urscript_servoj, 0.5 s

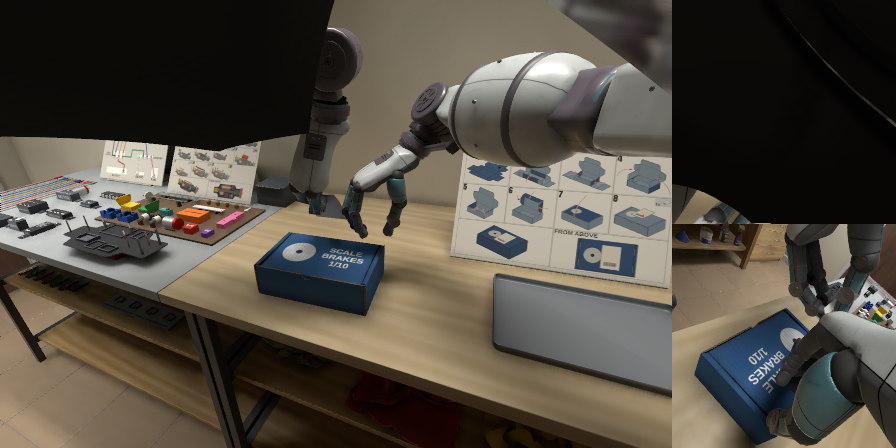R joints 85 36 -84 79 115 -74 -77, 689 -90 980, -2 1 -100, -39 92 2, 31, tips 21 32 153, 30 83 154, 6 84 154. L joints 91 24 -86 101 76 -101 -93, 644 20 1057, 62 25 -74, 76 4 65, 0, tips 22 -49 153, 30 -66 154, 6 -65 154. Torso joints 550. Base. Camera 116 -264 1279, 82 38 -43, 40 -92 -4
servoj([1.4788, 0.6281, -1.4583, 1.3787, 2.0071, -1.2870, -1.3495]) # right
rq_move(189) # right
set_thumb([0.021, 0.032, 0.153]) # right
set_index([0.030, 0.083, 0.154]) # right
set_middle([0.006, 0.084, 0.154]) # right
servoj([1.5923, 0.4159, -1.5058, 1.7711, 1.3328, -1.7576, -1.6163]) # left
rq_move(255) # left
set_thumb([0.022, -0.049, 0.153]) # left
set_index([0.030, -0.066, 0.154]) # left
set_middle([0.006, -0.065, 0.154]) # left
set_torso([0.550])
set_base([0.000, 0.000, 0.0000])

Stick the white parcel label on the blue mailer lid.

servoj([1.4788, 0.6303, -1.4581, 1.3830, 2.0063, -1.2854, -1.3479]) # right
rq_move(188) # right
set_thumb([0.022, 0.032, 0.153]) # right
servoj([1.5657, 0.3642, -1.5288, 1.7703, 1.3214, -1.7452, -1.5560]) # left
set_thumb([0.023, -0.057, 0.150]) # left
set_index([0.030, -0.061, 0.153]) # left
set_middle([0.006, -0.063, 0.153]) # left
set_base([0.000, 0.000, 0.0004])
